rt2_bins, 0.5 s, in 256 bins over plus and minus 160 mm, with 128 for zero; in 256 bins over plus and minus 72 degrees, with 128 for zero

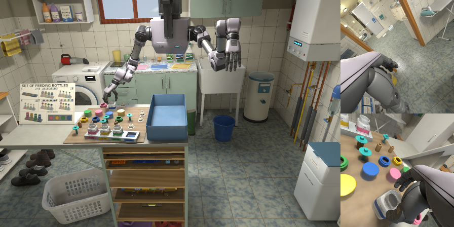R 332 -429 92, 0 0 -100, 71 -71 0, 55, tips 15 12 124, 24 82 126, 5 82 126, -11 40 66, -27 38 59. L 593 425 471, 0 0 -100, -100 0 0, 96, tips 15 12 123, 26 -105 124, 5 -106 125, -16 -106 122, -40 -102 103. Base. Camera 1891 352 851, -87 -17 -47, -18 98 -3

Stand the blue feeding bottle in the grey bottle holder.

0 128 128 124 128 128 128 191 128 132 128 128 120 128 128 121 128 128 128 128 128 128 128 128 128 128 128 128 128 0 128 128 128 128 128 128 128 128 128 128 128 128 128 128 128 128 128 128
